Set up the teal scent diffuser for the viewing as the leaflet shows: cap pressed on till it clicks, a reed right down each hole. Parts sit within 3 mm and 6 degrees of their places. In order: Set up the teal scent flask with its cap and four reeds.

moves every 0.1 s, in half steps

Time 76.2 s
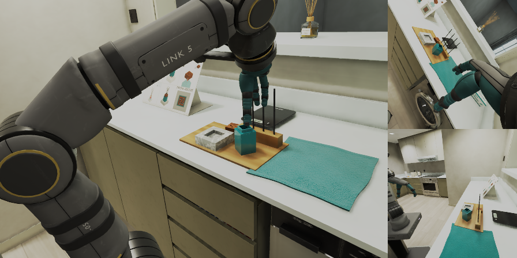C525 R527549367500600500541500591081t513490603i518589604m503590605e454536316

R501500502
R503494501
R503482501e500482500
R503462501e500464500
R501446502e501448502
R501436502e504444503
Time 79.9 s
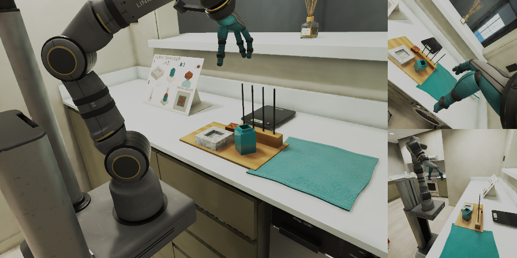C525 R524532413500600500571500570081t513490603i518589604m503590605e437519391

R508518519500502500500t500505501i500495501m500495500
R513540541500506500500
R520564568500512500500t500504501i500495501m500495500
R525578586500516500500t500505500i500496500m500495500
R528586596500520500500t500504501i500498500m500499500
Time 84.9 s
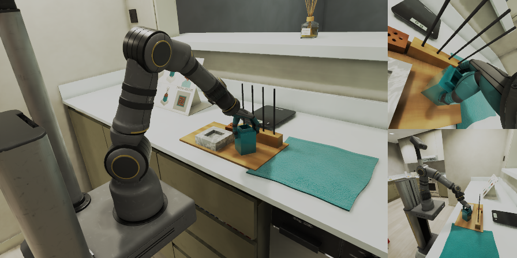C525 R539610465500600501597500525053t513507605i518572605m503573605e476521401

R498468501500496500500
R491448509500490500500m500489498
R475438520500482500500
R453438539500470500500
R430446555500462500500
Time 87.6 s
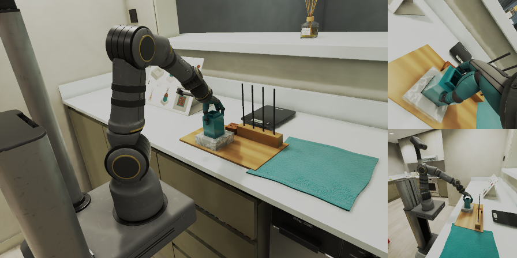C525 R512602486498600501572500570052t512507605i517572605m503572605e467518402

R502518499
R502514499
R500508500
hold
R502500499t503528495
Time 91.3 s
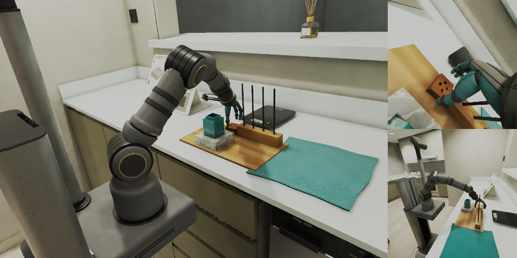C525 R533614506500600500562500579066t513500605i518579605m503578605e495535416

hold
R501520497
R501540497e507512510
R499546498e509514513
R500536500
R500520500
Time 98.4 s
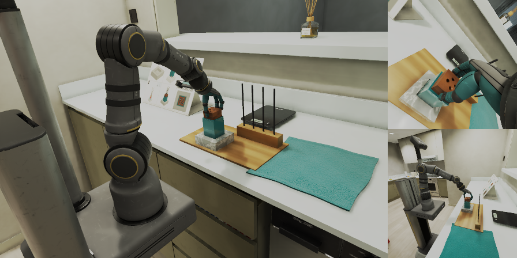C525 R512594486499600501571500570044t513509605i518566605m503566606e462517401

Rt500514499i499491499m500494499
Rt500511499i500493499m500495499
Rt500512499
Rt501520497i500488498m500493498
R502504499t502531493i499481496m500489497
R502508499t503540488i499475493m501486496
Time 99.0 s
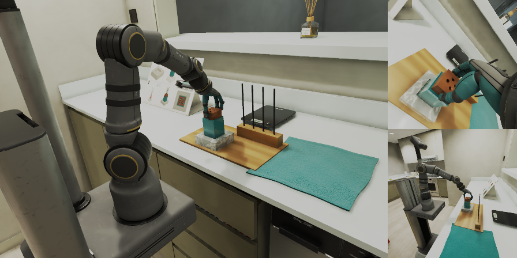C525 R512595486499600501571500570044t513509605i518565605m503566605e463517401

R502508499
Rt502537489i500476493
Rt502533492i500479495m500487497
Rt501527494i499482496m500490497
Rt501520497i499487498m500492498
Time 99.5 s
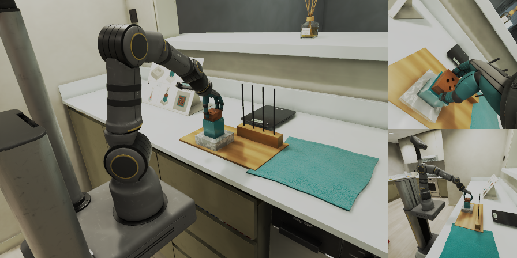C525 R512596486499600501571500570044t513509605i518565605m503566605e463517401

Rt500516498i499490498m500493498
Rt500508499i500495499m500497499
Rt500501500i501500500m500499500
Rt500499500i501501500m500501500
Ri500501500m500502500
Rt500499500i500502500m500502500
Rt500498500i500502500m500503500
Rt500494500i500508500m500507500
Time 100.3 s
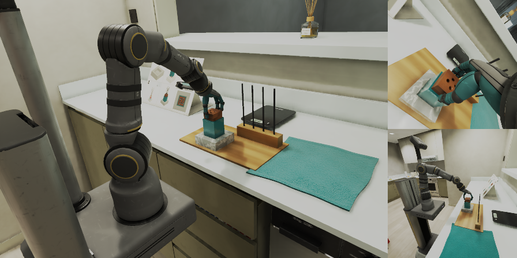C525 R512595486499600501571500570050t513506605i518569605m503569606e463517401

Rt500496500i500508500
Rt500498500i499505500m500504500
Rt500501500i499501500
R502490499
R502472499i500499500
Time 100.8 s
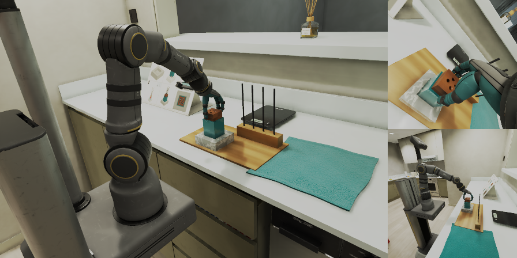C525 R512595486499600501571500570060t513503605i517575605m503575606e463517401

R503456501t500501500
R502450499
R501454502
R502466499
R502478499
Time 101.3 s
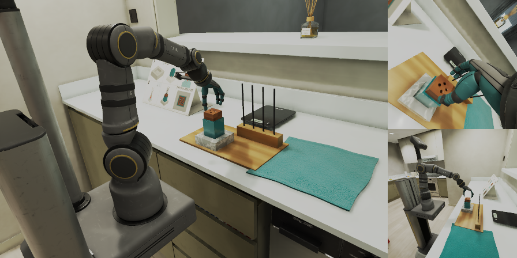C525 R512586486499600501571500570059t513504605i518575605m503575606e457517401

hold
hold
hold
hold
R505478502t500505500i500495500m500494500
R514456504500498500500t500511500i500489500m500489500
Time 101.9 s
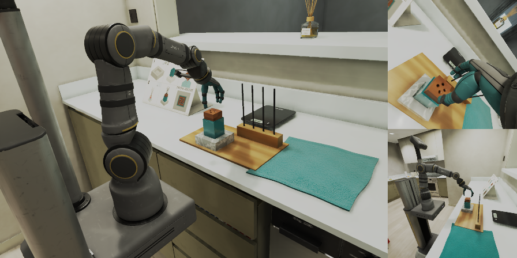C525 R512584486499600501571500570057t513504605i518574605m503574606e457517401

R534434509500494500500t500512500i500488500m500488500
R557426513498492501500t500511500i500488500m500488500
R581424520498490501500t500510500i500488500m500488500e599512495
R597430525500488500500t500510500i500495500m500494500
R607444527500488500500t500508500i500494500m500494500
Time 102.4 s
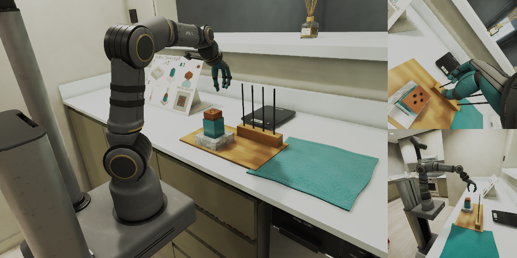C525 R524569490499600500567501574024t513520605i518557606m503556606e470518400

R604460526499488498500t500504500
R586482522499490498500t500500499i500498499m500498499
R563498516499492498500t500501499i500498499m500499499
R537516510t500502500i500499500
R518530504502496499500
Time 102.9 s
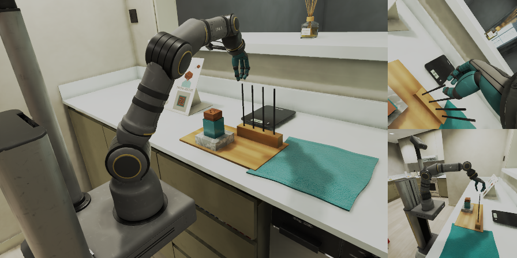C525 R541565494499600499561501579016t513524604i518553605m503553605e487526405

R507542501502498499500
R502548499
R500542500
R500530500
R502516499
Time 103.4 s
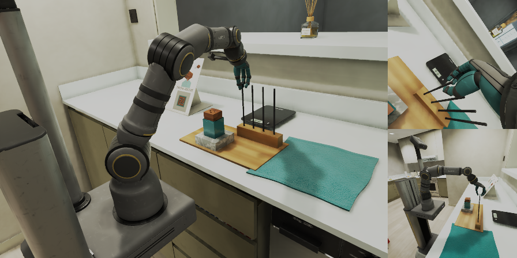C525 R541574494499600500561500580015t513526605i518553605m503553605e488526404

hold
hold
R500500500
R500500500
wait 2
R500498500t500503500i500497500m500498500
Rt500505500i500495500m500496500
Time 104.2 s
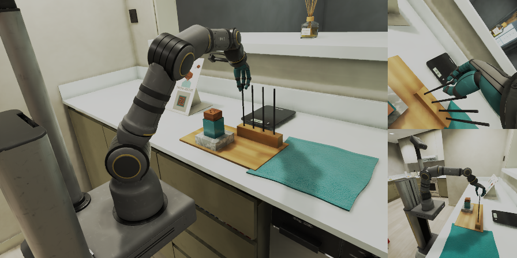C525 R542575494499600500561500579013t513527605i518552605m503552605e488526404

Rt500505500i500495500
R500498500t500505500i500494500m500496500
Rt500505500i500494500m500496500
Rt500505500i500494500m500496501
Rt500505500m500496501
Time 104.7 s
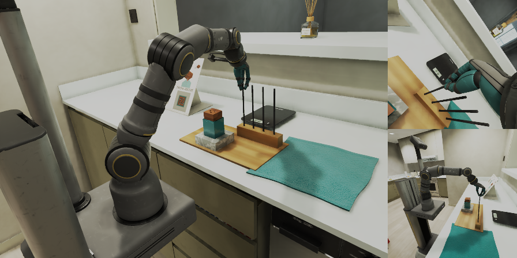C525 R541575494499600500561500579000t513534605i518544606m503547606e488526404

Rt500501499m500499500
Rt500501499
R503498501
R505484502m500500499
R510466502
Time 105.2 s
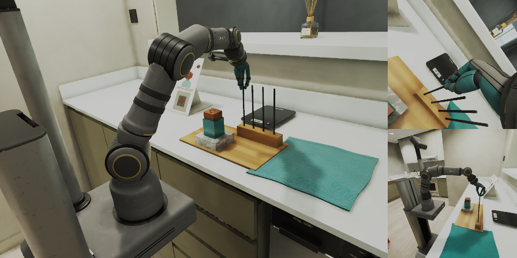C525 R542574494499600500561500579000t513534604i518543606m503547605e488526404

R510446502
R505434502t500502500m500499500
R503436501
R499444498
R493454495501500497500i500498499
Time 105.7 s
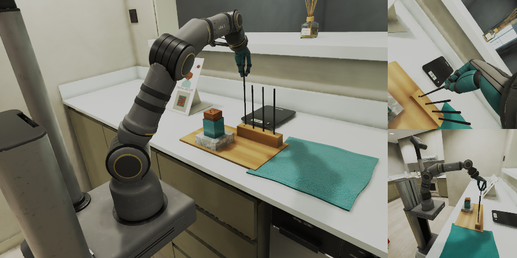C525 R542561495499600500561500579000t513534605i518543606m503547606e489527406

R482456492503500496500
R465450485506500494500t500502499e467478477
R448442478508500494500
R428434470507500492500
R411430466509500491500
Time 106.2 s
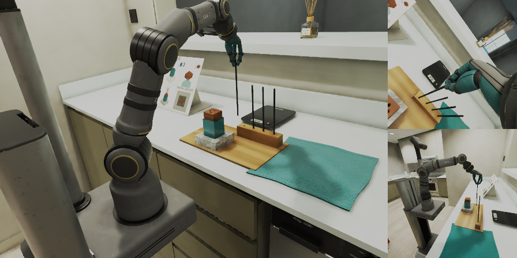C525 R533549491504600505561493579000t513534605i518542605m503547606e480522401

R400434465507500492500
R398446466507500492500e310480522
R402458473505500493500e323502533
R411466477505500493500e355514521
R424474481506500494500e395518503
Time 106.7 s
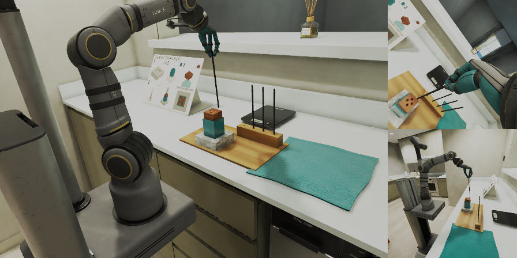C525 R512539485511599510560486579000t513534604i518541605m503547606e445518403

R439484483504500495500e424518493
R455494488504500498500e448514491
R469500494e465510494
R485502497
hold
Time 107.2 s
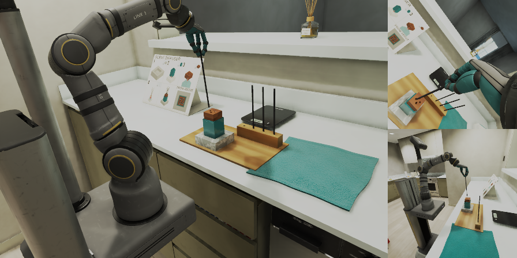C525 R504538483513598512560483578000t513534604i518542605m503547606e433521402

hold
hold
hold
hold
hold
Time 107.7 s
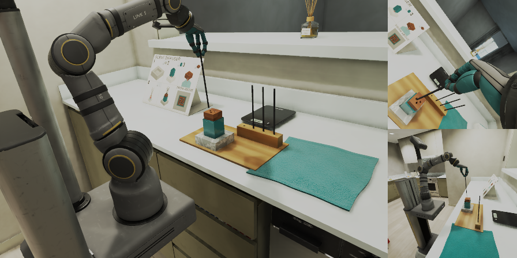C525 R504538483512599512560483578000t513534604i518542605m503547606e433521402

R506506503i500499500
R508512507
R512516510
R512518510
R510520506
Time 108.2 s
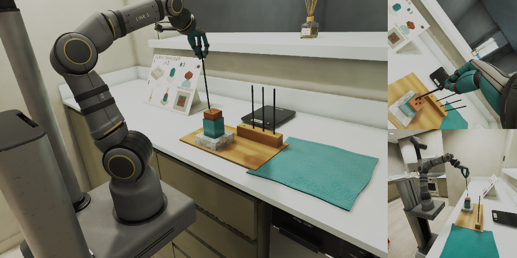C525 R505541484512599512560483578000t513534604i518542605m503547606e434521402

R506522503
R505522502
R505520502
hold
R503506501
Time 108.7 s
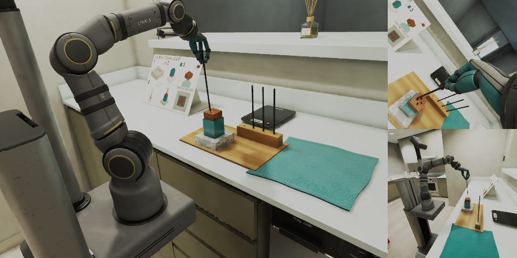C525 R506545485512599512560483578000t513534604i518542605m503547606e434521402

hold
hold
R502490499
R501478497
R501472497
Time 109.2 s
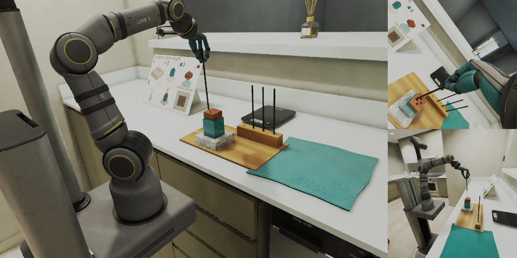C525 R506543485512599512560483578000t513534604i518542606m503547606e434520402

R501472497
R502482499
hold
hold
hold
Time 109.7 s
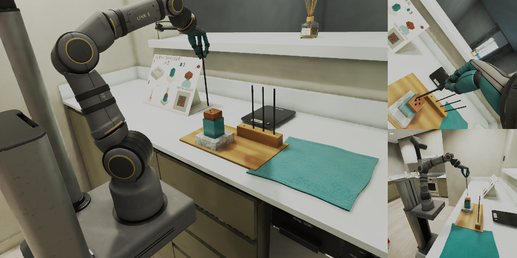C525 R505540485512599512560483578000t512534604i518542606m503547606e435520402

hold
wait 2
R505506497
R509514495
R512518496
R512520496
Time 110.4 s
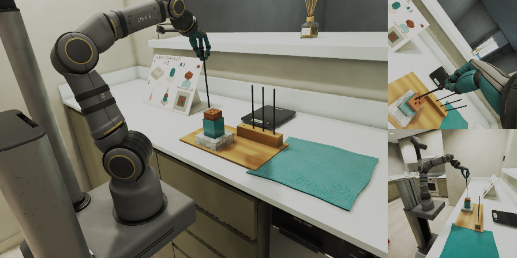C525 R506542484512599512560483578000t512534604i518542606m503547606e435520402

R508522498
R506524499
R504522500
R504518500
R503512501
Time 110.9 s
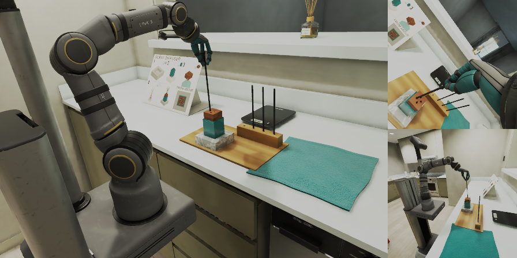C525 R507547484512599512560483578000t513534604i518542605m503547606e434520402

hold
hold
hold
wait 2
Re510496490
R502502499501500497500
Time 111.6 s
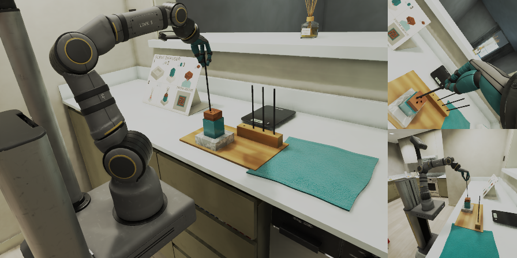C525 R507547484512599512560483578000t512534604i518542606m503547606e435520401

R493508495503500494500e488502477
R483520489507500487500
R481538490508500485500
R487560493507500487500e470510473
R498580501e492502481
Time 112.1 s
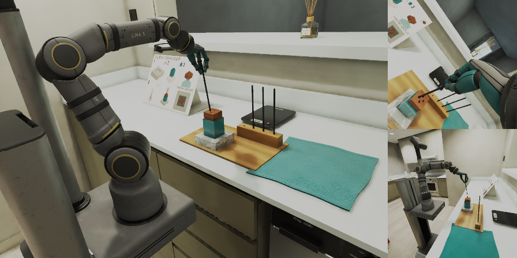C525 R504555483521596516558475577000t513534604i518542606m503547606e429522396

R508592507503500496500e510496490
R512590510
R512580510
R508558507
R506538503
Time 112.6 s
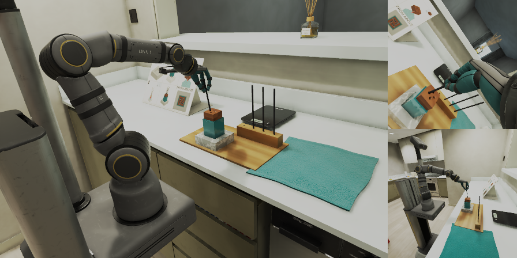C525 R506571485522596517558473577000t512534604i518542606m503547606e432521396

hold
R503508501
hold
hold
hold
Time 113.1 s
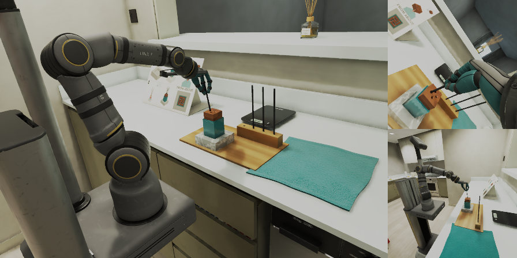C525 R506573485522596517558473577000t512534604i518542606m503547606e433520396

hold
Rt500499500i500502500m500501500
Rt500495500i500507500m500504500
Rt500492500i500511500m500506500
Ri500511500m500506500
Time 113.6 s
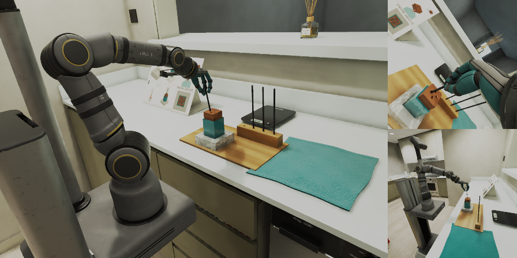C525 R506573485522596517558473577008t512529604i518549605m503551605e433520396

hold
Ri500502500
hold
R502494499
R500474496
R497452495t500499500
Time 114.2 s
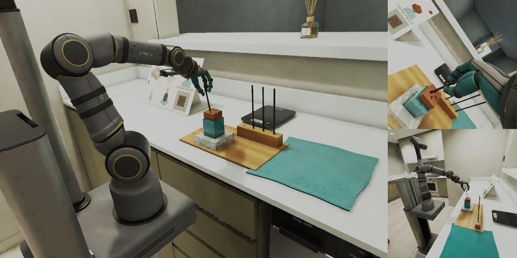C525 R506572485522596517558473577015t512526604i518553605m503554606e433520396

R496438493
R499440494498502501500
R516452496496504505500
R540468499496506509500
R574482504493508513500
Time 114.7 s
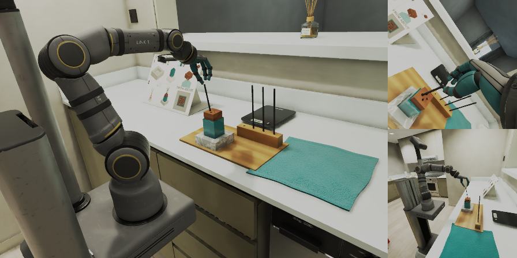C525 R507561483520597515560476577015t512526604i518553605m503554606e433521396

R604492508490508515500
R625500509489510517500
R634502510489510517500
R636506509491510516500
R634510508492512515500
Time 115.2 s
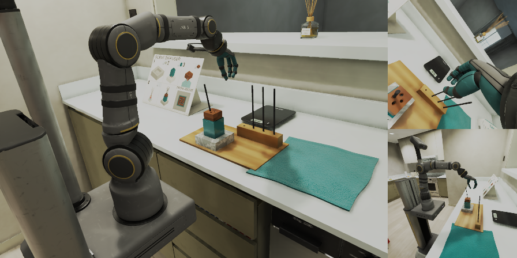C525 R531560485508599505567490574015t512526604i518553605m503554606e463517400

R617520508491512514500
R595530508491510514500
R560536507493506508500
R531542504
R512546501498502501500
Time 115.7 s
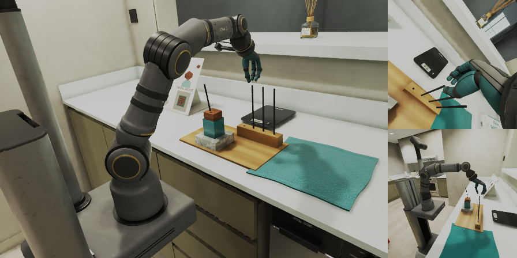C525 R549566486500600500572500570015t512526604i518553605m503554606e486525403

R502550499
R500542500
R502532499
R502518499
hold
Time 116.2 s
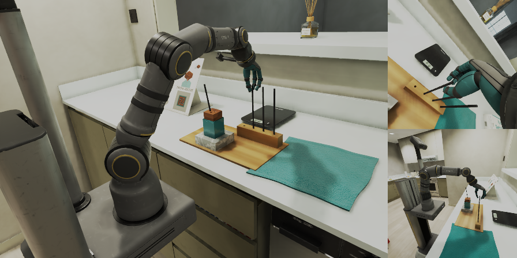C525 R550575486499600499572501569015t512525604i518553605m503554606e487526403

hold
hold
R500498500t500502500i500497500m500496500
R498498501t500504500i500495500m500494500
Rt500504500i500494500
Rt500504500i500494500m500494500
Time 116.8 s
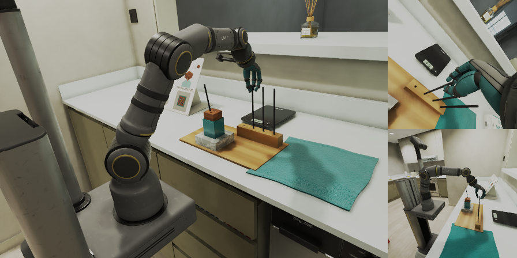C525 R549575486500600499572501569008t512528604i518549606m503549606e487525403

Rt500504500i500494500m500494500
Rt500504500i500494499m500494499
Rt500504500
hold
Rt500500499i499499500
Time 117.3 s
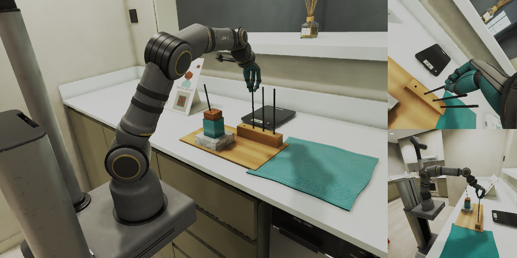C525 R549575487500600499572501569000t513532605i518543605m503543605e487525403

R503496501
R505482502
R509464500t500501500
R509444500
R506434499
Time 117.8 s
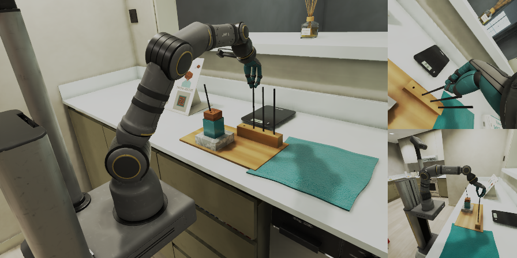C525 R550570487500600499572501569000t513531604i517542605m503543605e487526403

R502438499
R498446501
R490454503499500498500
R480456506498500496500
R461452512494500494500
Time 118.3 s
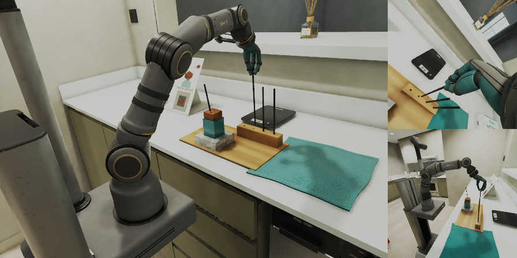C525 R549558487500600499572500569000t513532604i517543605m503543605e487526405

R443444517494500492500
R421436522491500491500
R405432526491500491500
R394434527491500491500
R391440524492500493500
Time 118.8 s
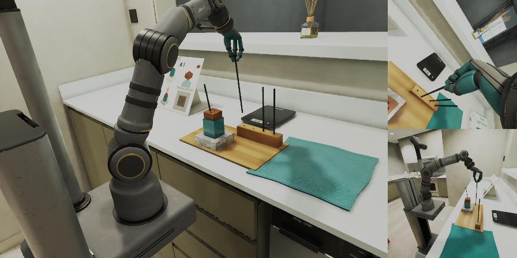C525 R533545492507600493572500569000t513532604i517543605m503543605e479523408

R397452519492500493500
R406464516493500495500
R422478510494500494500
R435490505
R453498500496498497500
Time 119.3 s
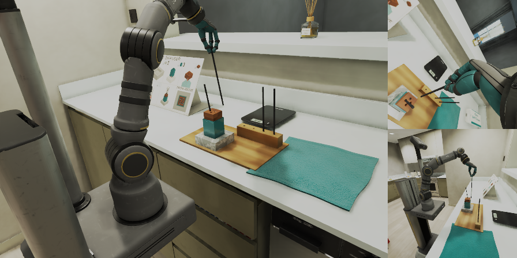C525 R513538495512599489572499569000t513532604i517543605m503543605e471521409

R468502499
R484502500
hold
hold
hold
